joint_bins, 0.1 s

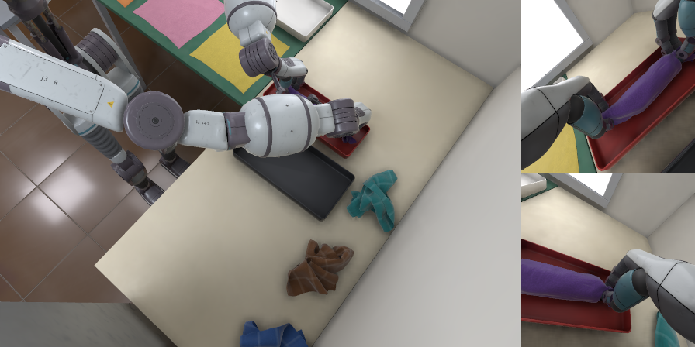R joints 67 -18 -85 34 80 -44 -30, 667 402 31, -2 -5 -100, 25 97 -5, 0, tips 24 51 151, 29 72 154, 6 69 153. L joints 10 54 -33 119 15 -103 116, 441 406 29, 0 -5 -100, -24 -97 5, 0, tips 22 -50 152, 29 -70 154, 6 -69 153. Torso joints 569. Base. Camera 784 -165 1047, -22 27 -94, 78 63 0

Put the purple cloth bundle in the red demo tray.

128 127 128 127 128 128 127 0 128 128 128 128 128 128 128 128 128 128 128 128 128 128 128 128 0 128 128 128 128 128 128 128 128 128 128 128 128 128
